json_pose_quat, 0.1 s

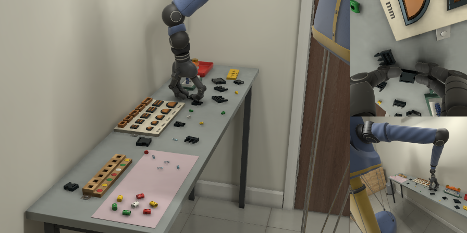R 446 -787 8, -19 -18 -96, 76 -65 -3, 30, tips 0 -28 158, 15 22 159, -15 27 160. Base. Camera 648 1337 722, -6 -93 -35, -100 6 1
{"arm": {"position": [0.446, -0.787, 0.008], "rotation": [0.041, 0.899, 0.417, -0.126], "gripper": 0.030, "thumb": [0.000, -0.028, 0.158], "index": [0.015, 0.022, 0.159], "middle": [-0.015, 0.027, 0.160]}, "base": [0.000, 0.000, 0.000]}

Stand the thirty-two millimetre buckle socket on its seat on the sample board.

{"arm": {"position": [0.447, -0.787, 0.009], "rotation": [0.035, 0.901, 0.418, -0.109], "gripper": 0.015, "thumb": [0.000, -0.023, 0.156], "index": [0.015, 0.020, 0.159], "middle": [-0.015, 0.020, 0.158]}}
